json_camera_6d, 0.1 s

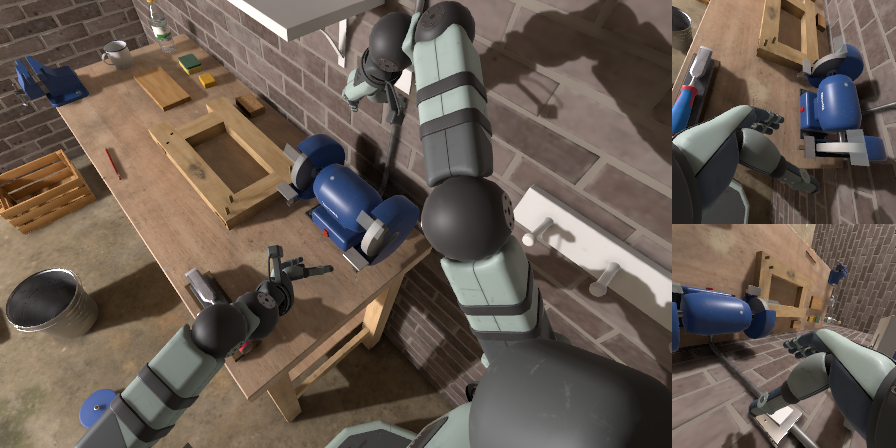R 78 -223 678, 48 11 87, -86 -15 49, 81, tips 13 -10 103, 17 88 105, 3 90 105, -11 90 102. L -45 82 709, 77 -21 60, 62 3 -79, 81, tips 12 11 103, 18 -90 104, 3 -90 105, -11 -90 102. Camera 856, 2 -58 -81
{"right": {"position": [0.078, -0.223, 0.678], "rotation": [-0.189, 0.982, -0.023, -0.856, -0.153, 0.494], "gripper": 0.081, "thumb": [0.013, -0.010, 0.103], "index": [0.017, 0.088, 0.105], "middle": [0.003, 0.090, 0.105], "ring": [-0.011, 0.090, 0.102]}, "left": {"position": [-0.045, 0.082, 0.709], "rotation": [-0.151, -0.976, -0.154, 0.617, 0.029, -0.787], "gripper": 0.081, "thumb": [0.012, 0.011, 0.103], "index": [0.018, -0.090, 0.104], "middle": [0.003, -0.090, 0.105], "ring": [-0.011, -0.090, 0.102]}}

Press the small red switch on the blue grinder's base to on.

{"done": true}
